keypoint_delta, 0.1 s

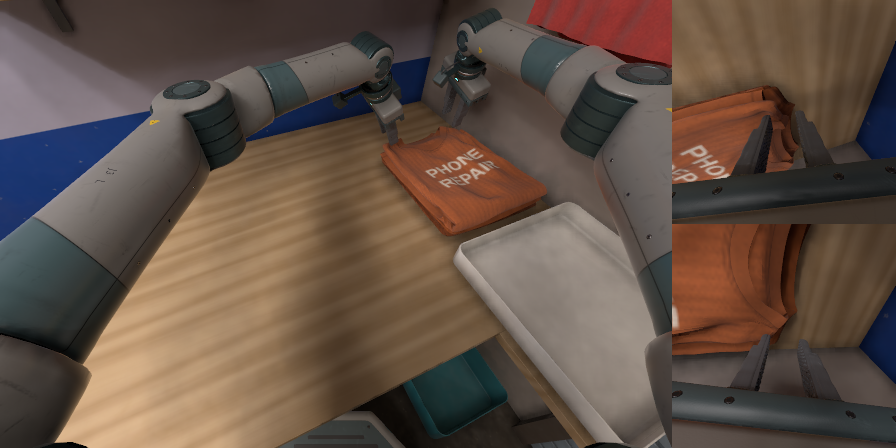R 331 452 777, 15 92 37, -40 -28 87, 41. L 142 454 691, 31 88 37, -41 -23 88, 35. Base. Head 0 50. Camera 1348, 0 77 64, 100 0 0

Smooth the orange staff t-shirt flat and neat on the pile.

R492489497503500493502504494 L489488487505499497501497505 B500500500
